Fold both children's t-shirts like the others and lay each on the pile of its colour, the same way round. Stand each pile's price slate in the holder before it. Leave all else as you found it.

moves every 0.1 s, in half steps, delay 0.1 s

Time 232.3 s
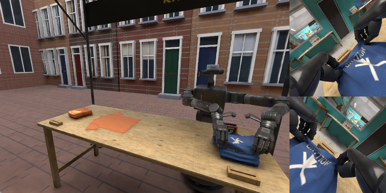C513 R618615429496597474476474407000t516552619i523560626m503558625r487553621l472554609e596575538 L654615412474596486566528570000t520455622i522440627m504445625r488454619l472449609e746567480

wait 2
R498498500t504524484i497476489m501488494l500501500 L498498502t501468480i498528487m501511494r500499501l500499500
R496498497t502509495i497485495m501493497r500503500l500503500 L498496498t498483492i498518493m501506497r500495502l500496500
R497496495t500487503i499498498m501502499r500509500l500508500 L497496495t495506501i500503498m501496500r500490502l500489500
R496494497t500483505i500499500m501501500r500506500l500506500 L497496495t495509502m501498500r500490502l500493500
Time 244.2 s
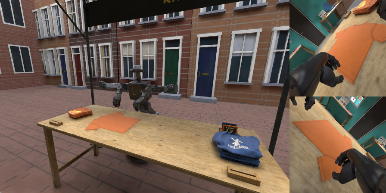C513 R421619622499600496480496402027t515526624i521568625m504569626r487569622l472571609e356565686 L483615571496600497582505558027t515474624i521432625m504432625r488431622l472429610e579563612

R497550508 L497566504
R495546505 L497560504
R497540504500500500500 L498552502
R497536506 L500546502
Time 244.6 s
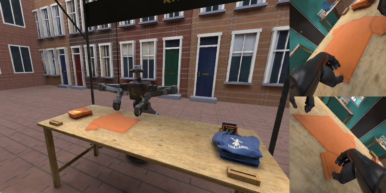C513 R420629623499600496480496402027t515526624i521568625m504569626r487569622l472571609e356572686 L482628572496600497582505557027t515474624i521432625m504432625r488431622l472429610e578567611

R497522504 L500530502
R497510504 L500514502
hold
L500498502
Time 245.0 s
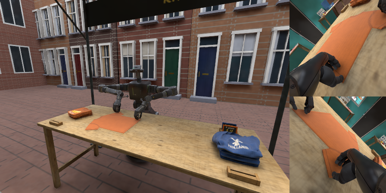C513 R420633623499600496480496402027t515526624i521568625m504569626r487569622l472571609e355574686 L482633572496600497582505558027t515474624i521432625m504432625r488431622l472429610e577568610

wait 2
R500502502 L500500502
R500504502 L500502502
R500506502 L500504502
R500504500 L500504502
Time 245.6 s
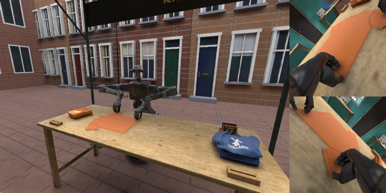C513 R420633623499600496480496402027t515526624i521568625m504569626r487569622l472571609e355575686 L482633572496600497582505558027t515474624i521432625m504432625r488431622l472429610e577569610

R500504502 L500504502
R500504502 L498504502
R500506502 L498504502
R500506502 L500506502
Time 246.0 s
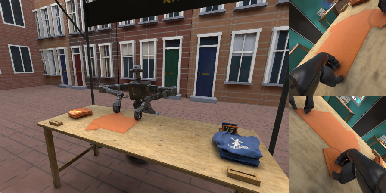C513 R420634623499600496480496402027t515526624i521568625m504569626r487569622l472571609e356575686 L482634571496600497582505558028t515474624i521432625m504432625r488431622l472429610e577569610

Rt500499500
L500506502500500498500
Lt501501500
hold
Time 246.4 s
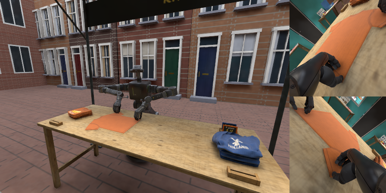C513 R420635623499600496480496402027t515526624i521568625m504569626r487569622l472571609e356575686 L482635572497600497582505557028t514474624i521432625m504432625r488431622l472429610e576569610

Rt500499501 Lt502501500
hold
Rt500498501
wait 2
R500504502502500500500 L500504502502500498500
R500504502508500499500 L500504502505500495500t502500501
R500504500508500499500 L498504502505500495500
